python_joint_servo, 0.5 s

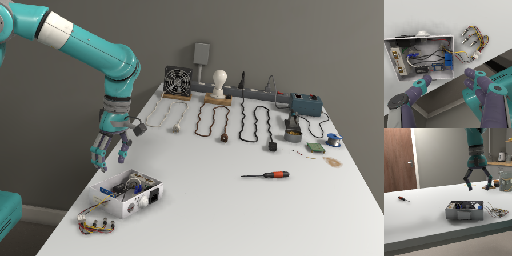R joints 78 12 101 -25 82 108, 125 -336 121, -4 3 -100, -88 48 5, 50, tips 0 -33 122, 10 32 123, -10 32 123. Torso joints 525. Camera -838 -581 573, 94 7 -34, 11 -99 11
arm.servo_j([1.357, 0.217, 1.758, -0.444, 1.426, 1.891])
arm.gripper.move(0.050)
arm.move_thumb(0.000, -0.033, 0.122)
arm.move_index(0.010, 0.032, 0.123)
arm.move_middle(-0.010, 0.032, 0.123)
torso.move(0.525)

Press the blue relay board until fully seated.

arm.servo_j([1.381, 0.179, 1.747, -0.414, 1.444, 1.854])
arm.move_middle(-0.010, 0.032, 0.124)
